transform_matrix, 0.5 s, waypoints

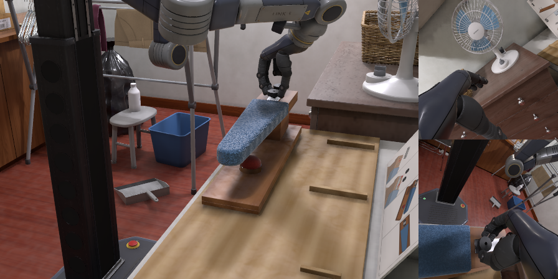R 463 -21 147, 0 -1 -100, -86 51 -1, 22, tips 14 27 124, 24 65 126, 7 64 126, -10 40 64, -21 39 58. L 323 359 242, 34 0 -94, -94 0 -34, 96, tips 15 12 123, 21 -106 124, 4 -106 125, -13 -107 122, -28 -104 102. Base. Camera 705 -1077 477, -33 86 -39, 93 36 -1
right matrix: -0.511 -0.860 0.002 0.463 -0.860 0.511 -0.009 -0.021 0.007 -0.006 -1.000 0.147; gripper: 0.022; thumb: 0.014 0.027 0.124; index: 0.024 0.065 0.126; middle: 0.007 0.064 0.126; ring: -0.010 0.040 0.064; little: -0.021 0.039 0.058
left matrix: -0.002 -0.941 0.340 0.323 -1.000 0.003 0.002 0.359 -0.003 -0.340 -0.941 0.242; gripper: 0.096; thumb: 0.015 0.012 0.123; index: 0.021 -0.106 0.124; middle: 0.004 -0.106 0.125; ring: -0.013 -0.107 0.122; little: -0.028 -0.104 0.102
base: 0.000 0.000 0.000

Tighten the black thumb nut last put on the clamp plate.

right matrix: -0.998 0.055 0.002 0.462 0.055 0.998 -0.001 -0.021 -0.002 -0.001 -1.000 0.147; gripper: 0.007; thumb: 0.016 0.040 0.121; index: 0.023 0.058 0.124; middle: 0.006 0.057 0.123; ring: -0.009 0.040 0.060; little: -0.021 0.039 0.055
left matrix: -0.002 -0.941 0.340 0.323 -1.000 0.004 0.005 0.358 -0.006 -0.340 -0.941 0.242
